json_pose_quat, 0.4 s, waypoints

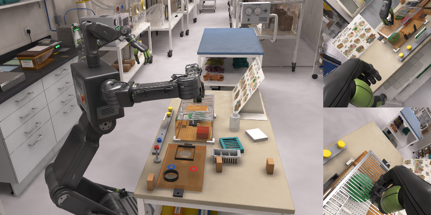R 529 -127 979, 6 -15 -99, 59 80 -8, 3, tips 16 39 123, 21 57 125, 4 57 125, -12 55 123, -28 55 109. L 414 308 1112, 0 0 -100, -64 77 0, 31, tips 15 -24 125, 21 -70 126, 4 -70 125, -12 -70 122, -28 -73 109. Base. Camera -333 -1358 1665, 42 80 -44, 87 -48 -5
{"right": {"position": [0.529, -0.127, 0.979], "rotation": [0.054, 0.310, 0.947, -0.062], "gripper": 0.003, "thumb": [0.016, 0.039, 0.123], "index": [0.021, 0.057, 0.125], "middle": [0.004, 0.057, 0.125], "ring": [-0.012, 0.055, 0.123], "little": [-0.028, 0.055, 0.109]}, "left": {"position": [0.414, 0.308, 1.112], "rotation": [0.000, 0.339, -0.941, 0.000], "gripper": 0.031, "thumb": [0.015, -0.024, 0.125], "index": [0.021, -0.070, 0.126], "middle": [0.004, -0.070, 0.125], "ring": [-0.012, -0.070, 0.122], "little": [-0.028, -0.073, 0.109]}, "base": [0.000, 0.000, 0.000]}

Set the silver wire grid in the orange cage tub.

{"right": {"position": [0.520, -0.126, 0.975], "rotation": [0.055, 0.310, 0.947, -0.063], "gripper": 0.000, "thumb": [0.017, 0.059, 0.114], "index": [0.020, 0.046, 0.121], "middle": [0.005, 0.054, 0.123], "ring": [-0.013, 0.053, 0.122], "little": [-0.027, 0.055, 0.109]}, "left": {"position": [0.414, 0.308, 1.113], "rotation": [0.003, 0.342, -0.940, -0.001], "gripper": 0.032, "index": [0.021, -0.069, 0.126]}}
